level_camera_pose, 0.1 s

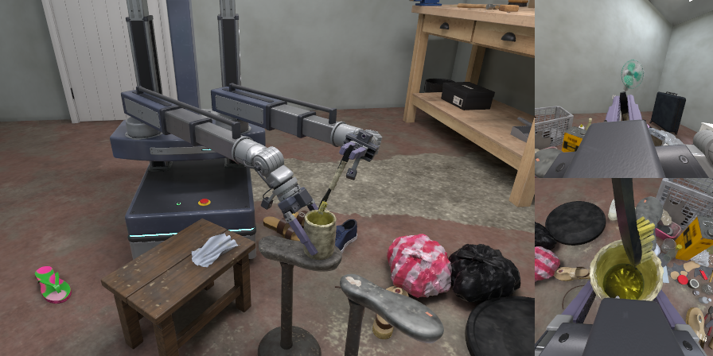R 127 567 784, 54 75 -39, -59 0 -81, 74. L 177 330 790, -42 -25 -87, -83 -29 48, 13. Camera 1000, -1 44 90, 100 1 0
R532642446554575461441500419074 L544583448458475413417471548013

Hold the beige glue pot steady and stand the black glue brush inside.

R532642446554575461441500419069 L543583449455476414417476550000
